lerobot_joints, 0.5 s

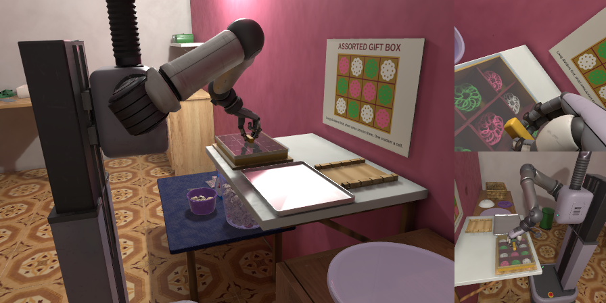R joints 119 -7 66 106 73 69 -66, 404 173 58, 3 -1 -100, 100 7 3, 9, tips 13 27 104, 19 49 105, 6 48 106, -8 36 47. Torso joints 699. Base. Camera 102 -879 382, 20 93 -32, 97 -22 -4
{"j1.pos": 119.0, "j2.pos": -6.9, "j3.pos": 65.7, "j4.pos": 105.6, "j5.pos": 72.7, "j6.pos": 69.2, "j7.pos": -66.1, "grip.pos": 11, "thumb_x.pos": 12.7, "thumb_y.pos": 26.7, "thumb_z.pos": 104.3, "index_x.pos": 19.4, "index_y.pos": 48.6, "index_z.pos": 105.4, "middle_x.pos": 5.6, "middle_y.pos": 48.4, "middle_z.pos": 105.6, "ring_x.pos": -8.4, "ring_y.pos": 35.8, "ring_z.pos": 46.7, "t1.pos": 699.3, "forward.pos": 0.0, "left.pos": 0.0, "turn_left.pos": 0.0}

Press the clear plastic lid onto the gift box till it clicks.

{"j1.pos": 119.0, "j2.pos": -7.0, "j3.pos": 65.6, "j4.pos": 105.7, "j5.pos": 72.5, "j6.pos": 69.2, "j7.pos": -65.8, "grip.pos": 0, "thumb_x.pos": 13.9, "thumb_y.pos": 41.7, "thumb_z.pos": 99.5, "index_x.pos": 18.9, "index_y.pos": 41.9, "index_z.pos": 102.4, "middle_x.pos": 4.9, "middle_y.pos": 40.9, "middle_z.pos": 102.2, "ring_x.pos": -8.4, "ring_y.pos": 35.8, "ring_z.pos": 46.6, "t1.pos": 699.8, "forward.pos": 0.0, "left.pos": -0.1, "turn_left.pos": 0.0}
